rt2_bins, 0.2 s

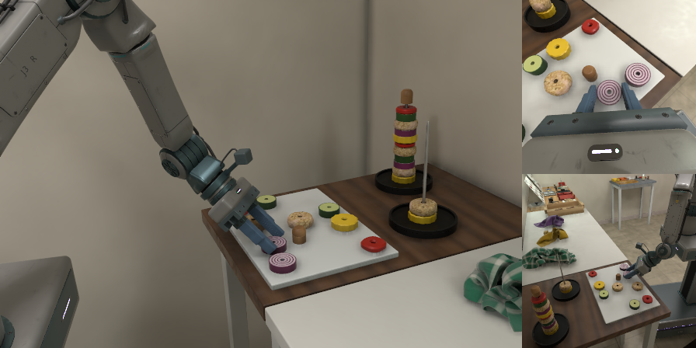R 506 292 32, 65 -30 -70, -42 -91 0, 46. Camera 395 -552 494, 11 93 -36, 99 -14 -6

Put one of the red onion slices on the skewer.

0 128 128 132 128 128 128 153
